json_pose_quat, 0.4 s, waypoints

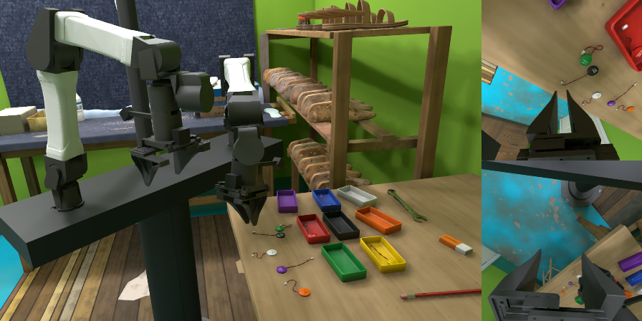R 312 -186 163, 1 1 -100, -1 100 0, 75. L 435 -47 36, 6 -24 -97, 99 14 3, 18. Camera 946 -594 449, -66 67 -34, 73 68 -5
{"right": {"position": [0.312, -0.186, 0.163], "rotation": [0.005, -0.007, 1.000, 0.002], "gripper": 0.075}, "left": {"position": [0.435, -0.047, 0.036], "rotation": [0.103, 0.653, 0.747, -0.073], "gripper": 0.018}}

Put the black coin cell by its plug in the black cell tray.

{"left": {"position": [0.434, -0.038, 0.013], "rotation": [0.081, 0.654, 0.750, -0.057], "gripper": 0.017}}
